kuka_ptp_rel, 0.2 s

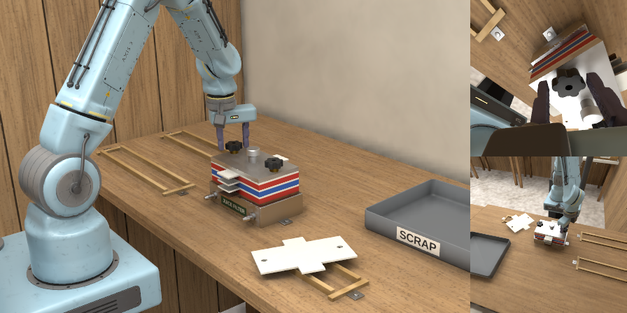R joints -4 29 19 113 -26 47 -48, 496 144 136, 0 0 -100, 92 -39 0, 47. Torso joints 522. Base. Camera -273 -1059 634, 52 78 -35, 82 -57 -5

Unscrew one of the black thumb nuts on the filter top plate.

PTP_REL {A1 -5.49, A2 0.24, A3 -6.29, A4 -1.77, A5 4.42, A6 0.49, A7 20.93}
